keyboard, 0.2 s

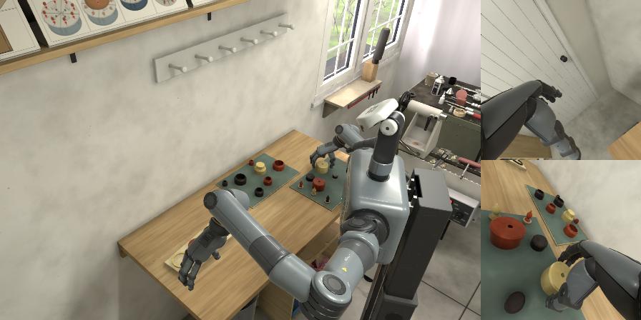R 432 1248 1634, 0 100 0, -99 0 13, 69, tips 16 3 123, 27 89 124, 6 90 125, -13 40 66. L -95 939 747, 0 100 1, 74 0 67, 96, tips 17 13 122, 29 -106 123, 6 -107 125, -18 -107 121. Camera 2169, 1 60 80, 100 -2 0

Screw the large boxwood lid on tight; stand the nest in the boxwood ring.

R> x8 thumb 0 6 0 index -1 -7 0 middle 0 -5 -1
